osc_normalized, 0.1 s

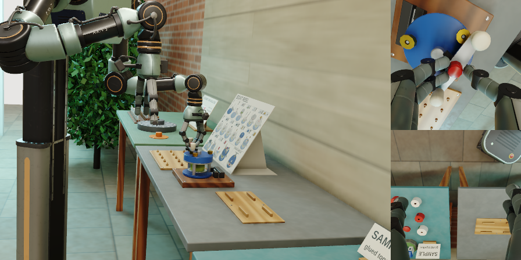R 384 -370 350, 3 0 -100, -50 87 -1, 126, tips 0 -75 146, 12 74 147, -12 74 147. L 358 276 152, 0 0 -100, -66 -75 0, 18, tips 0 19 146, 12 -16 147, -12 -16 146. Base. Camera 739 -1454 519, -21 96 -18, 97 22 7

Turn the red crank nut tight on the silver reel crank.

[0.000, 0.000, 0.000, 0.000, 0.000, 0.000, -1.00, 0.000, 0.000, 0.000, 0.000, 0.000, 0.000, 0.000, 0.000, 0.000, 0.000, 0.000, 0.000, 0.000, 0.000, 0.302, 0.70, 0.000, 0.000, 0.000, 0.000, -0.008, 0.000, 0.000, 0.000, 0.000, 0.000, 0.000, 0.000]
